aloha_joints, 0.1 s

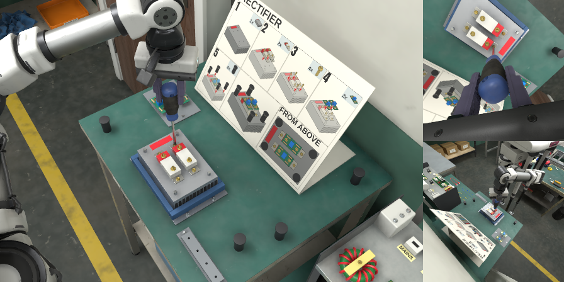R joints -95 109 70 99 68 107 108, 583 310 238, -1 1 -100, -88 48 2, 33. Torso joints 599. Base. Camera 429 -288 906, 23 55 -80, 93 -38 0
[-1.660, 1.905, 1.215, 1.725, 1.181, 1.863, 1.893, 0.30, 0.599, 0.000, 0.000, 0.000]

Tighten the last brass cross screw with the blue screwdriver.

[-1.655, 1.879, 1.197, 1.724, 1.193, 1.888, 2.437, 0.22, 0.599, 0.000, 0.000, 0.000]
